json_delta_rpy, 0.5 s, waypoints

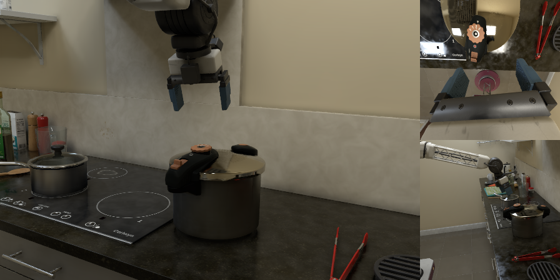R 791 -9 336, 31 0 -95, 21 -97 7, 94. Camera 89 -420 421, 86 48 -20, 49 -87 2

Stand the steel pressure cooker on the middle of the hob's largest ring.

{"arm": {"position": {"x": 35.0, "y": 41.9, "z": -50.0}, "rotation": {"roll": 9.6, "pitch": -3.1, "yaw": -21.7}}}
